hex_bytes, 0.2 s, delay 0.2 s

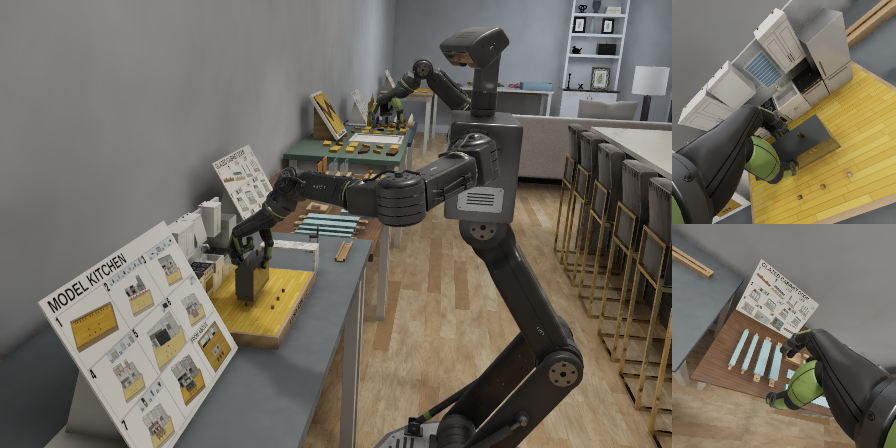R 179 280 2184, -1 100 1, -94 -1 33, 67, tips 15 5 125, 24 88 126, 6 88 125, -10 40 66, -22 39 59. L -178 509 1417, 1 100 0, 99 -1 -16, 37, tips 15 -18 124, 23 -69 125, 6 -69 125, -10 -43 56, -22 -41 51. Base. Camera 598, 1 28 96, 100 -4 0

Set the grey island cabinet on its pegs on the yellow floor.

8008008008008008004AF8008008008008008008008008008008008008008008007FF807802800800800C4F800800800800800800800800800800800800800800800800800800
